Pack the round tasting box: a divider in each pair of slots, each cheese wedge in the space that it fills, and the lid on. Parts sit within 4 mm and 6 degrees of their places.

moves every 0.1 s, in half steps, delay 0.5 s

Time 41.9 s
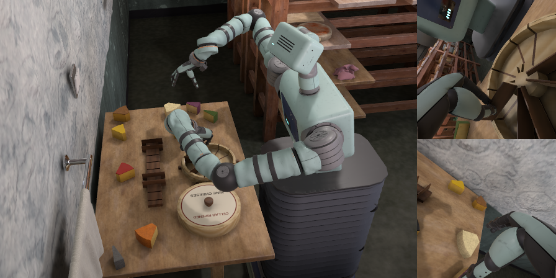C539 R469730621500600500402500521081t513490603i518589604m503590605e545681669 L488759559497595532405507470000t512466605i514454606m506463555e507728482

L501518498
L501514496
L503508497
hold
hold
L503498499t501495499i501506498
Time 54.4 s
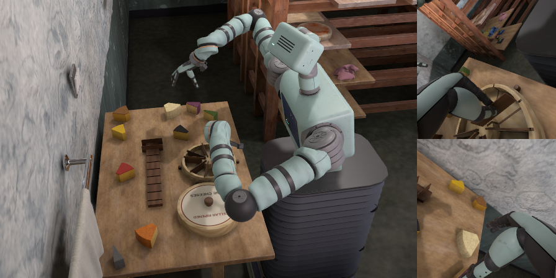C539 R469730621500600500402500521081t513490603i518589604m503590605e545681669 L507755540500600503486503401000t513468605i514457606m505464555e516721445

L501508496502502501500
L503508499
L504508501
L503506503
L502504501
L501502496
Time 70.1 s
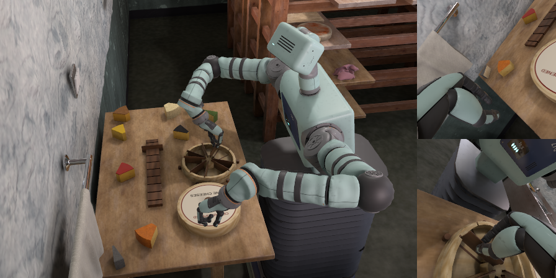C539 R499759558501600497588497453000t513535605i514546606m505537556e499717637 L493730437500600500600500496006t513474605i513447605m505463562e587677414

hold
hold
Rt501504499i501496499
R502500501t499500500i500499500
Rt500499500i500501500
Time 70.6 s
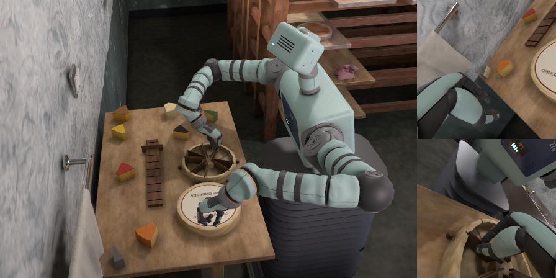C539 R498764558507600495588492453000t513535605i514546606m505537556e499721636 L493730438500600500600500496006t513474605i513447605m505463562e587677414

Rt500498500i500502500
R501496503t500498500i499502500
R501492503t500497500i499503500
R497476503500502500500t500493500i499506500m500500502
R486462503500508500500
R457468506502522501500i500503500
R424480513501534503500m500500502
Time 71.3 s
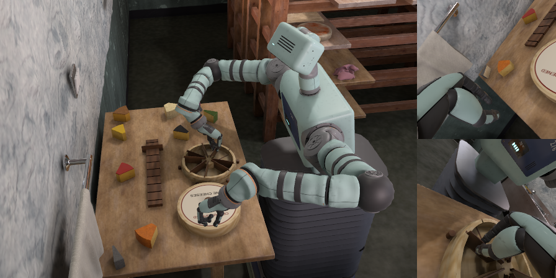C539 R499764558506600495588492453000t512533605i514547606m505537556e499721636 L493730437500600500600500496006t513474605i513447605m505463562e587677414

R399490516503546503500
R386496517503554503500m500500502
R379498517505556504500m500500502
R379498517505556504500m500500502
R379498517505556504500m500500502
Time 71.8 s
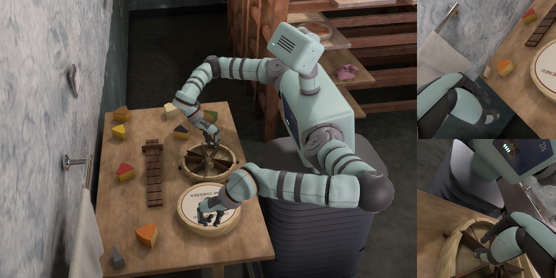C539 R493758559506600495584493445006t512526605i513553606m505537557e499717637 L493730437500600500600500496006t513474605i513447605m505463562e587677414

R381498517505554504500m500500502e482488465
R402498515503546503500
R429502511503534503500
R461520506503520503500
R488534502501508503500
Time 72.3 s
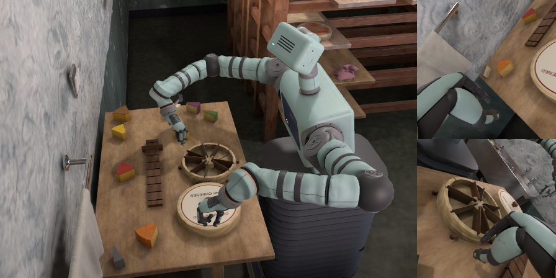C539 R462757563502600497548496412007t512526605i513553606m505536560e498715636 L493730438500600500600500496006t513474605i513447605m505463562e587677414

R499534502
R501526503
R504514501
hold
hold
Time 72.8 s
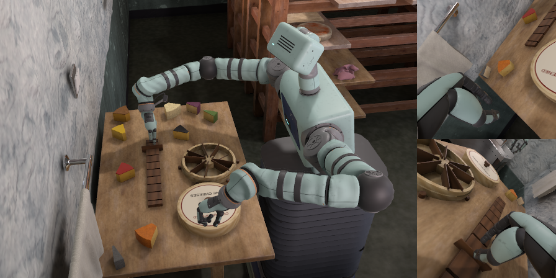C539 R438759566501600500514500401007t512526605i513553606m505536562e494714628 L493730437500600500600500496006t513474605i513447605m505463562e587677414

hold
Rt500507500i500493500
hold
Rt501507499i501492499
Rt500507500i501493499
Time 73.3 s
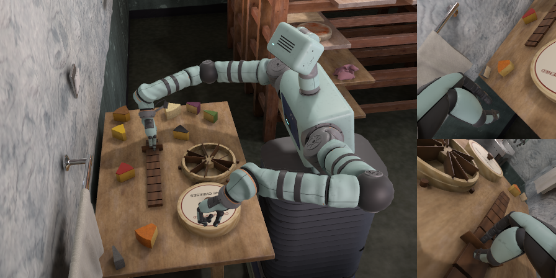C539 R438766566500600500513500401007t512526605i513553606m505536562e494718627 L493730437500600500600500496006t513474605i513447605m505463562e587677414

R504488501t501504499
R506474500t500507497i501493497m500500498
R525456497500496500500t501506497m500500497
R554440489500490500500t501509497i502491497
R586446485500486500500m500500497
R614468479498482499500m500500497e522482547
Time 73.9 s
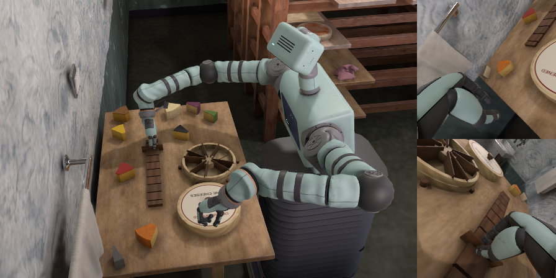C539 R438766566500600500513500401000t513532605i514546606m505536562e494718627 L493730438500600500600500496006t513474605i513447605m505463562e587677414

R629486474499478497500i501491497e521488540
R633496475499478497500
R633498475499478497500m500501498
R633498473499476497500
R626498475499478497500
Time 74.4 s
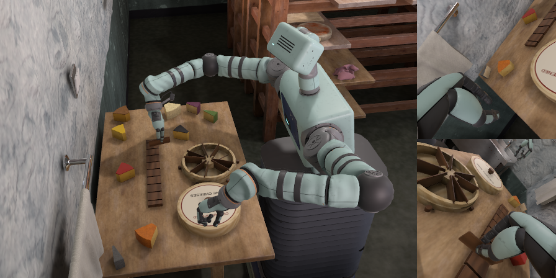C539 R449755564499600500519500402000t513534604i514545606m505536559e497712635 L493730437500600500600500496006t513474605i513447605m505463562e587677414

R617498476499480497500
R594502481499484497500
R558506491499490497500
R527504496499494497500
R511500500
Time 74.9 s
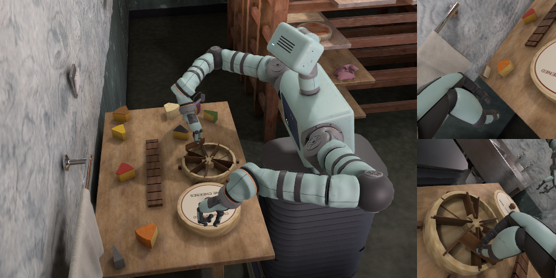C539 R485753556499600500539500408000t512534605i514544606m505537555e502711644 L493730438500600500600500496006t513474605i513447605m505463562e587677414

hold
hold
R500502504494506500500
R500508506490512498500
R500510506492510499500
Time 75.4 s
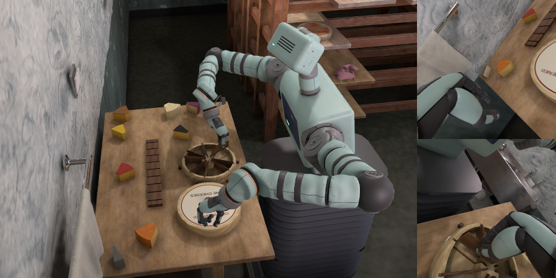C539 R505755552500600499550499413000t512533605i514544606m505537555e502712643 L493730437500600500600500496006t513474605i513447605m505463562e587677414

R501508503
R503508499
R503508497
R503504499
R503502503
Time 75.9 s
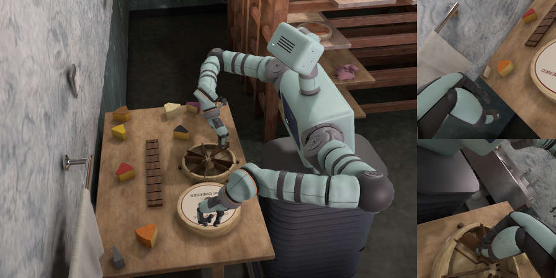C539 R505756552501600494545494411000t512533605i514544606m505537555e504714646 L493730437500600500600500496006t513474605i513447605m505463562e587677414

R503502503498500499500t503508498
R501502503495500496500
hold
hold
R502498501
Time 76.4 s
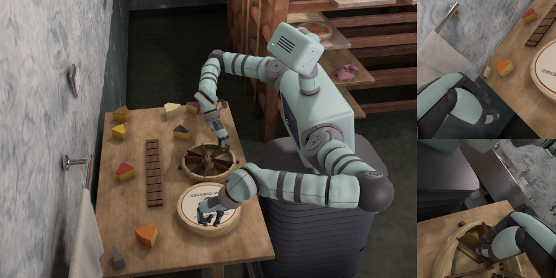C539 R505759552501600494544494411000t512533605i514544606m505537555e504716646 L493730437500600500600500496006t513474605i513447605m505463562e587677414

hold
R502500501
R501506503499498502500
R501514503499496502500
R502518501
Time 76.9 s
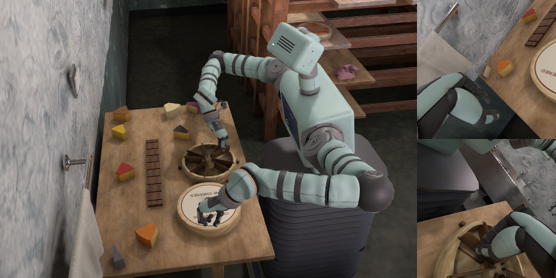C539 R505759552503600492544491411000t513533605i514544606m505537555e505717647 L493730438500600500600500496006t513474605i513447605m505463562e587677414

R502516501
R502508501
hold
hold
Rt501505499i500496499
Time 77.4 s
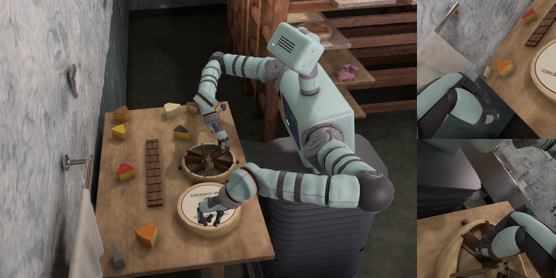C539 R505762552503600491546491412000t513533605i514544606m505537555e505718647 L493730438500600500600500496006t513474605i513447605m505463562e587677414

R501500503t500501500i500499500
Rt500499500i500501500
Rt500498500i500501500
R500496500t500498500i500502500
R500492500t501497499i500504500
R496476500499502502500t500492499i498513500m500499503
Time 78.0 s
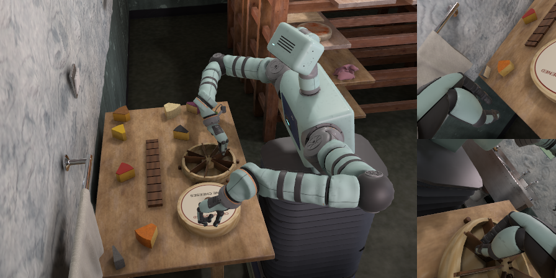C539 R505764552503600491546491412000t513533605i514545606m505537555e505720646 L493730438500600500600500496006t513474605i513447605m505463562e587677414

R486460499499506502500t500488499i498520498m500499504
R457464489500514504500t499485499i498522498m500500505
R426476479499524508500t500484500i500517499m500500502e483482483
R403488474498534510500t500483500i500515500m500500503
R391494472500540511500t500482500i500514500
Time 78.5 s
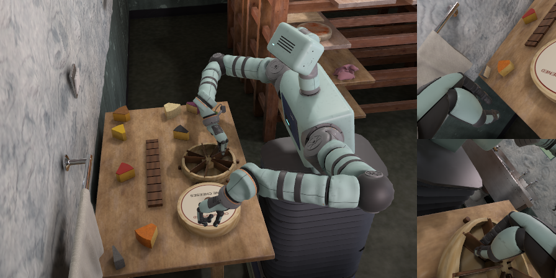C539 R504763552502600491546491411000t513529605i514545606m505537555e505720646 L493730437500600500600500496006t513474605i513447605m505463562e587677414

R385496469501542513500t500484500i500512501m500500502
R385498469501542513500t500489500i500510500
R385498469501542513500
R385498469503542514500
R383498469505542515500t500499500
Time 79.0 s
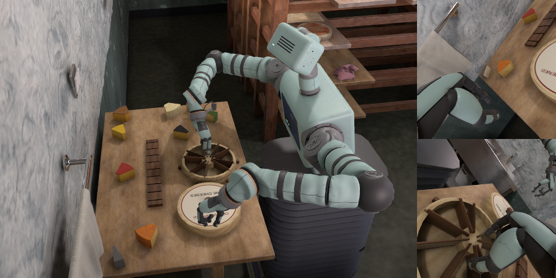C539 R486757547495600492526493404034t513508605i513572605m505537561e502715643 L493730437500600500600500496006t513474605i513447605m505463562e587677414

R383498469506542513500
R383496469506542513500
R385498469506542513500
R391498470506538511500
R405500473506534511500
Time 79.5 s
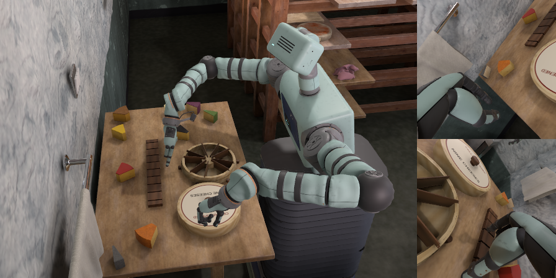C539 R453757539482598499488497401054t513494605i512583606m505537562e495714630 L493730437500600500600500496006t513474605i513447605m505463562e587677414

R436502483505524509500
R466504493504514506500
R487502499
hold
hold
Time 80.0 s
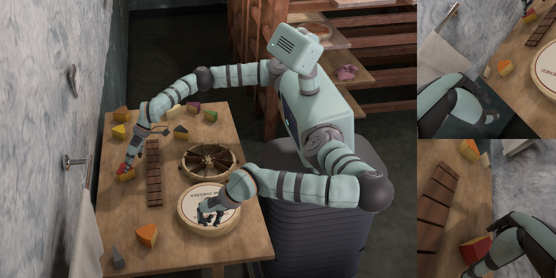C539 R421757530476596513452500412054t513493604i512583606m505537562e488712605 L493730437500600500600500496006t513474605i513447605m505463562e587677414

hold
R501510503499500502500t500503500i500499500
R503522503497502501500t500505500i500497500
R503520503t500505500i500498500
R503512503t500504500i500501499
